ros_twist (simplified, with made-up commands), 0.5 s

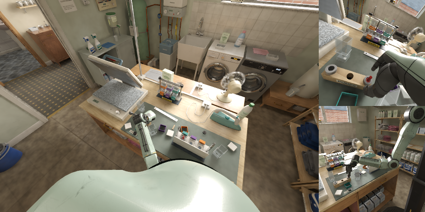R 488 407 103, 3 21 -98, 99 -14 0, 38, tips 20 17 148, 19 96 150, 8 52 89, -13 49 80. Base. Camera 95 40 944, 54 33 -78, 53 -85 0

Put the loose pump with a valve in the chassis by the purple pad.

twist: {linear: {x: 0.002, y: 0.000, z: -0.039}, angular: {x: 0.00, y: 0.00, z: 0.00}}
gripper: {position: 0.030}
thumb: {thumb_x: 0.000, thumb_y: 0.010, thumb_z: 0.000}
index: {index_x: 0.000, index_y: -0.012, index_z: 0.000}
middle: {middle_x: 0.000, middle_y: 0.000, middle_z: 0.000}
ring: {ring_x: 0.000, ring_y: 0.000, ring_z: 0.000}
cmd_vel: {linear: {x: 0.000, y: 0.000}, angular: {z: 0.000}}
